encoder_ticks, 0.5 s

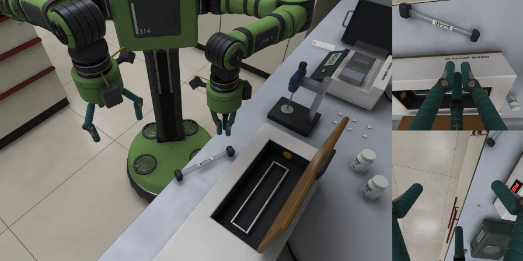R joints 120 16 -107 60 -62 98 -138, 554 -108 268, 0 0 -100, 0 100 0, 102. L joints 105 34 -95 91 96 -93 125, 522 154 163, 9 6 -99, -93 37 -6, 13. Torso joints 697. Camera 974 23 720, -63 8 -77, 13 99 0
3410,2233,834,2732,1347,3161,474,102,3238,2435,968,3087,3141,988,3470,13,697

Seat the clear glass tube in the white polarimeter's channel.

3411,2233,834,2733,1347,3161,474,102,3182,2453,954,3171,3090,1047,3415,56,697
